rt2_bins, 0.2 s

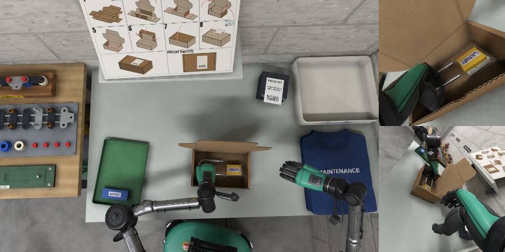R 562 -167 167, 16 20 -97, 9 97 21, 60, tips 15 9 124, 21 84 125, 4 85 125, -13 85 122, -28 87 109. L 510 131 30, -1 0 -100, -99 -16 1, 0, tips 18 -37 105, 19 -54 108, 6 -45 63, -10 -43 56, -22 -42 50. Base. Camera 458 203 1211, 20 5 -98, 22 -98 0

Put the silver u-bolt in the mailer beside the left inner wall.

0 128 128 128 128 128 128 95 128 128 128 128 128 128 128 128 128 128 128 128 128 128 128 128 128 114 128 128 128 255 128 128 128 128 128 128 128 128 128 128 128 128 128 128 128 128 128 128
